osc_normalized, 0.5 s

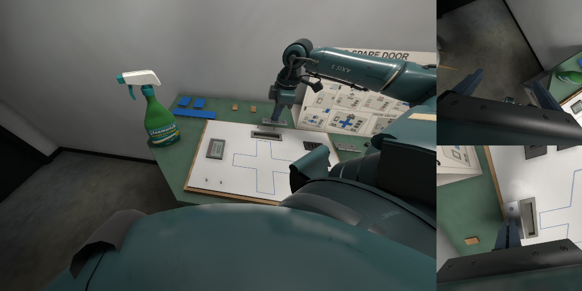R 360 -451 72, -1 0 -100, -76 65 1, 3. L 396 302 309, 46 7 -88, 14 -99 -1, 105. Base. Head -31 49. Camera 96 -40 419, 56 -34 -76, -52 -86 0

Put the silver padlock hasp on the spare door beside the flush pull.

[0.046, 0.044, -0.031, 0.006, -0.003, 0.001, 1.00, 0.000, 0.000, 0.000, 0.000, 0.000, 0.000, -0.91, 0.000, 0.000, 0.000, 0.000, 0.000]
